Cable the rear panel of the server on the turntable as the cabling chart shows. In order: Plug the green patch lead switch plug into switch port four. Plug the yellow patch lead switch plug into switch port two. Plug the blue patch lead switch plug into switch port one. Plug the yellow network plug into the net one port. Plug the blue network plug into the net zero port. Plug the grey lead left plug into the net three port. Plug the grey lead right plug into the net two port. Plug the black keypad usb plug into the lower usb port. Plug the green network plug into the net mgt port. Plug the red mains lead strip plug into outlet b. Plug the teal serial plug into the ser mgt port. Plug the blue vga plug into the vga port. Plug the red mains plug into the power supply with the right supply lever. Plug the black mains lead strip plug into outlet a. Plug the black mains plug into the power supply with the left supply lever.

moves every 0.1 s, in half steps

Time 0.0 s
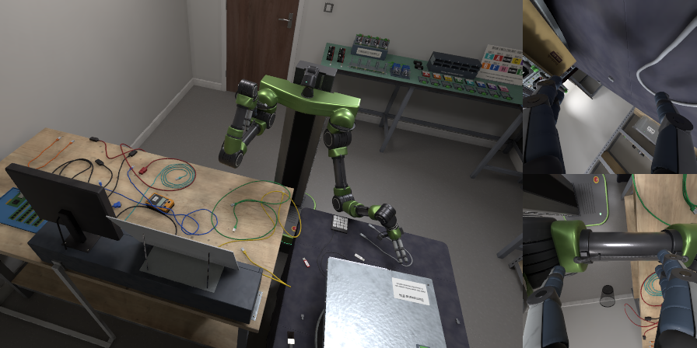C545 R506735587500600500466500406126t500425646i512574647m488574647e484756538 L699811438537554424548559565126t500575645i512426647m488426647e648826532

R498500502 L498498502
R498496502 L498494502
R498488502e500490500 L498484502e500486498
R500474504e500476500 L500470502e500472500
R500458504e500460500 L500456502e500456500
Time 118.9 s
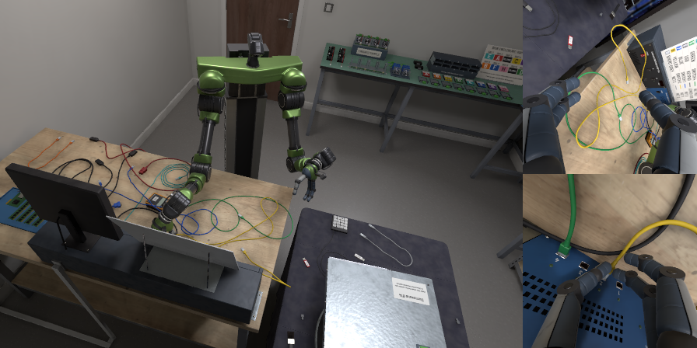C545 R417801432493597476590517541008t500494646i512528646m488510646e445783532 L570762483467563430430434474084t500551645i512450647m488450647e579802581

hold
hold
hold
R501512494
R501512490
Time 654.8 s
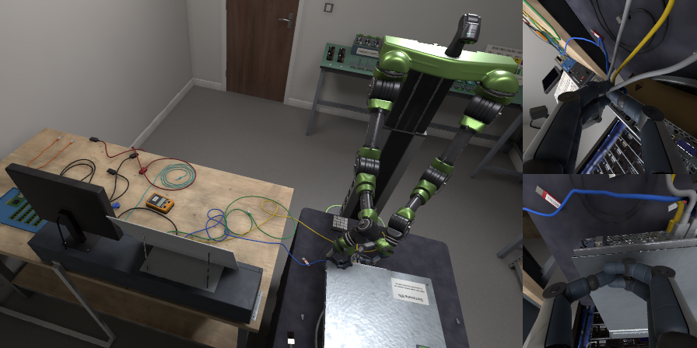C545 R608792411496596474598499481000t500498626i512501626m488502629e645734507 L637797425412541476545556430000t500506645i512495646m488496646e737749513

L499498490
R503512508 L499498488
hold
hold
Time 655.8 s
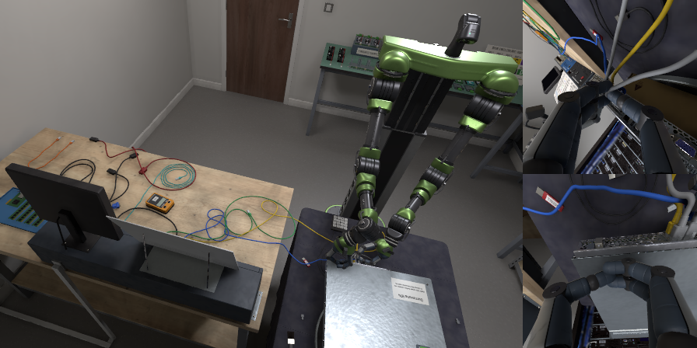C545 R608792411496596474598499481000t500498626i512500626m488502629e645734507 L637797424412541476545556431000t500504644i512495646m488495646e736749512

L498496484
L496496482
L496496482
hold
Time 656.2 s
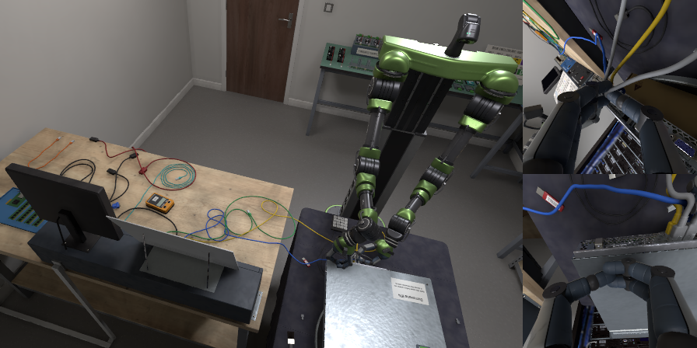C545 R608792411496596474598499481000t500498626i512500626m488502629e645734507 L637797424412541476545556431000t500504644i512495646m488494646e736748511

R505512505
R505512505
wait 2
L500494486
L500492486502498500500
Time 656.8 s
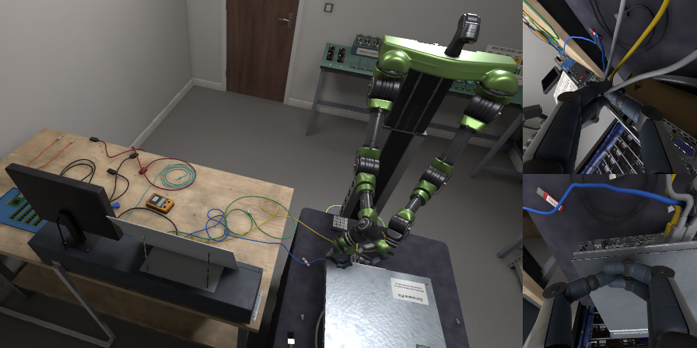C545 R608792411496596474598499481000t500498626i512500626m488502629e645734507 L637797423412541476545556431000t500503644i512495646m488494646e736748511

hold
L500490484504498500500
hold
L500490486504498501500
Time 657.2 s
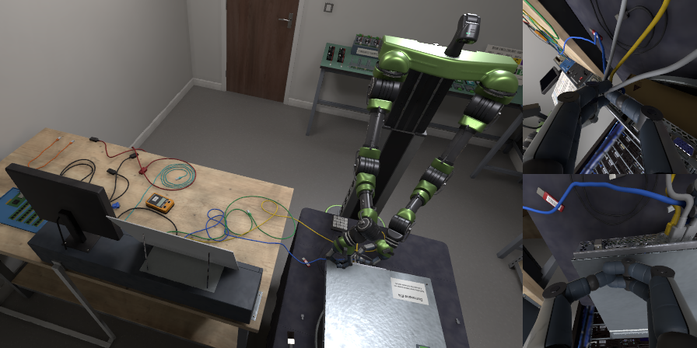C545 R608792411496596474598499481000t500498626i512500626m488502629e645734507 L637797423413543477546557432000t500503644i512495646m488494646e735748510

L500490486
L502490486502498502500
hold
L500490486
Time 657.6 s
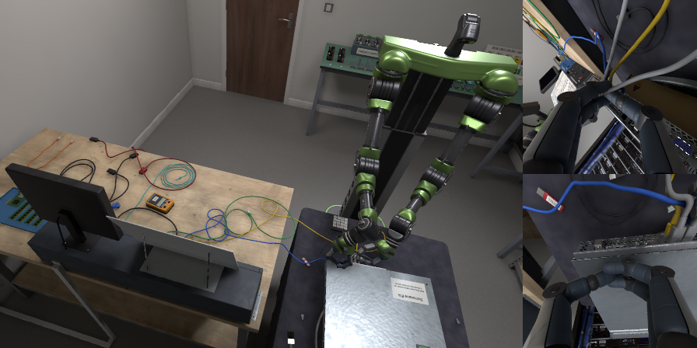C545 R608792411496596474598499481000t500498626i512500626m488502629e645734507 L637797423412543478546559433000t500503644i512494646m488494646e735748510

hold
hold
hold
hold
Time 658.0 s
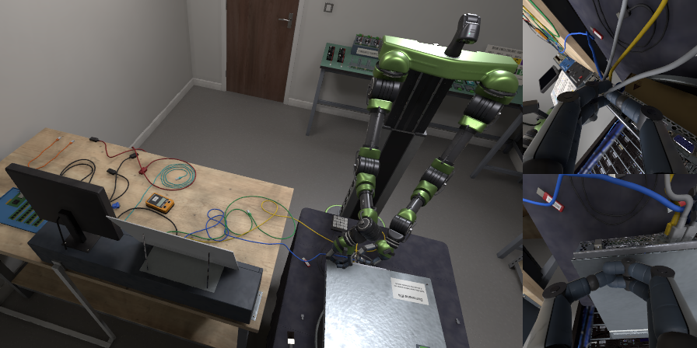C545 R608792411496596474598499481000t500498626i512500626m488502629e645734507 L637796422412543478546559433000t500503644i512494646m488495646e735747510

hold
hold
hold
hold
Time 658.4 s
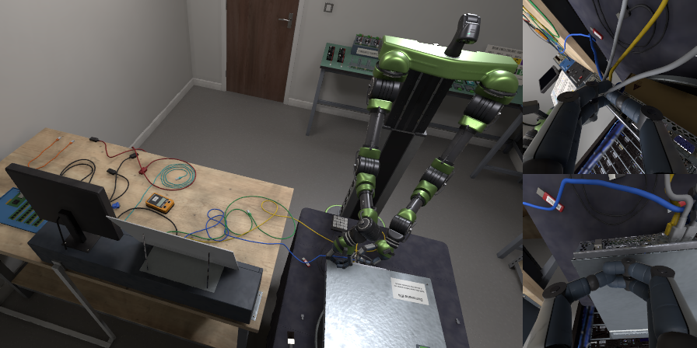C545 R608792411496596474598499481000t500498626i512500626m488502629e645734507 L637796423413543478546559433000t500503644i512494646m488495646e735747510

hold
hold
hold
L501496490
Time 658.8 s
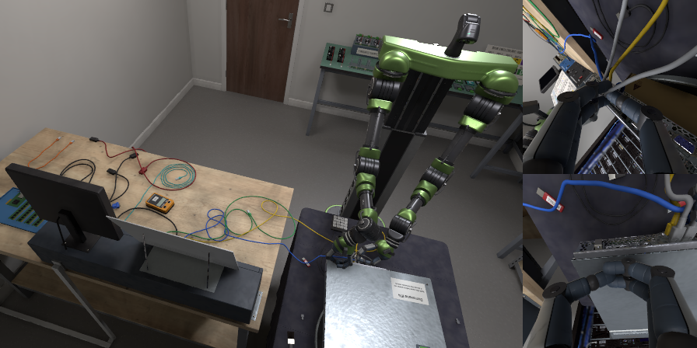C545 R608792411496596474598499481000t500498626i512500626m488502629e645734507 L637796423413543478546559433000t500503644i512494646m488495646e735747510

L501496488
hold
L500496486
hold
L500496486
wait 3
L498494486500498496500
L498494486499498490500t500485492i500516493m500516493
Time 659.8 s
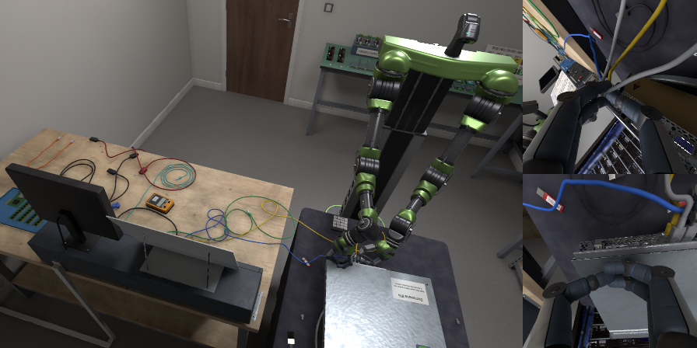C545 R608792411496596474598499481000t500498626i512500626m488502629e645734507 L637797422413543478546558433000t500502643i512494646m488495646e735747509

L496494486499498488500t500489494i500513494m500513495
L497494488496498486500t500493496i500510496m500510496
L499494490t500497499i500506498m500507498
R502512504 L499496492t500498500m500506499
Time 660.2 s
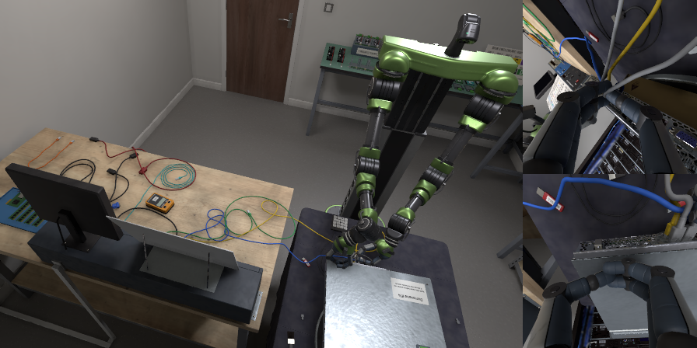C545 R608792411496596474598499481000t500498626i512500626m488502629e645734507 L637796422416548477550555433000t500502644i512494647m488495646e733747509

R500512504 L500496496i500505498
L500498498t500497499i500506498
R500512502 L500498500500500500500t500497498i500507497m500507498
R500512502 L500498502t500496497m500508497
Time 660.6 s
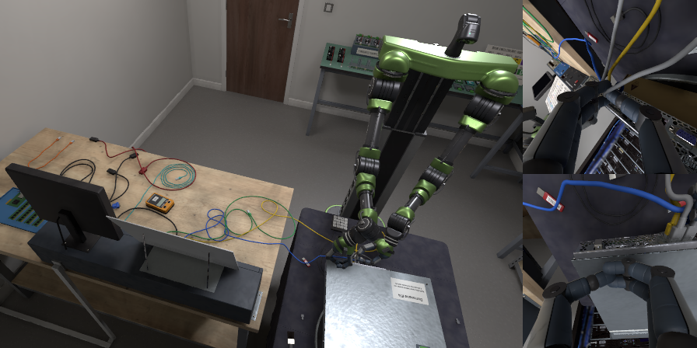C545 R608792411496596474598499481000t500498626i512500626m488502629e645734507 L637796423416550476551554433000t500503644i512494647m488495647e734747510

Lt500495497i500508496
R500512502i500497501 Lt500493497i500509496m500509497
Rm500495497 Lt500492496
Li500510496m500510496
Lt500491496
Lt500490495i500511495m500511495
Lt500489494
Lt500488494i500512494m500512495
Lt500488493m500513494
L502500500t500487493i500513494
L502500502t500486492i500514493m500514493
L504500503t500485492
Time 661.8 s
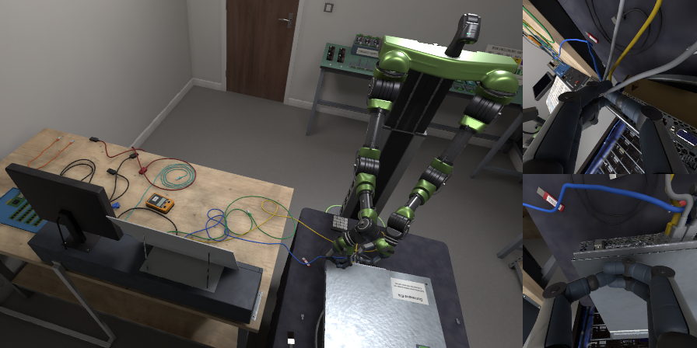C545 R608792411496597474598499481000t500499626i512500626m488502629e645734507 L637796423416550477551554432000t500503644i512495647m488496646e734747510

L505500505t500485491i500515492m500515493
Lt500484491m500516493
L503500506t500483490i500516492m500516492
Lm500517492
L503500506t500482490i500516492
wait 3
L503500506
L503500508
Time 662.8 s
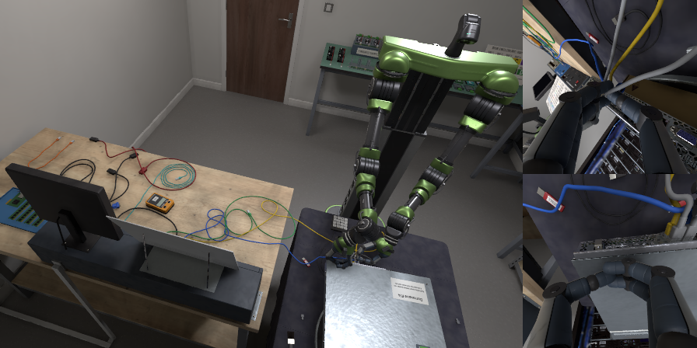C545 R608792411496597474598499481000t500499626i512500626m488502629e645734507 L637796424416549476551554432000t500504644i512496646m488496646e734747511

hold
L503500510
L503500510t500482489
L503500512
hold
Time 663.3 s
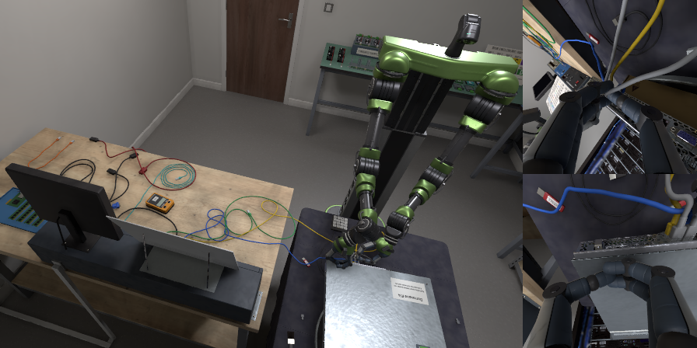C545 R608792411496597474598499481000t500499626i512500626m488502629e645734507 L637796424416549476551554433000t500504644i512497646m488497646e734748511

Rt500506497
hold
hold
Rt500505497
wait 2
L502500502t500484491i500512493m500513493
L501500496t500494496i500503497m500503497
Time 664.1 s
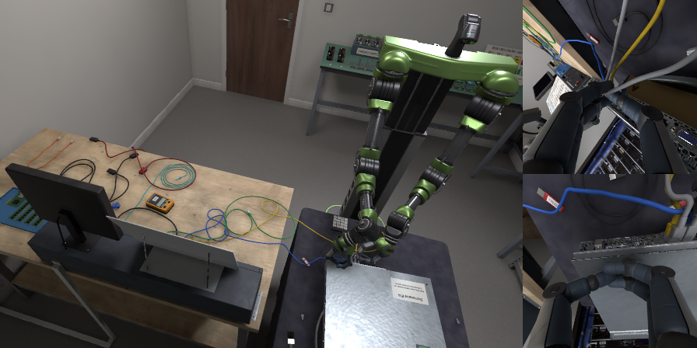C545 R608792411496597474598499481000t500499626i512500626m488502629e645734507 L637796424416549476551554433000t500504644i512497646m488498646e734748511

L501500496t500506500i500493500m500492500
Lt500511501i500489500m500489501
L508496501t500513502i500489501m500487502
L515492504t500512503m500488502
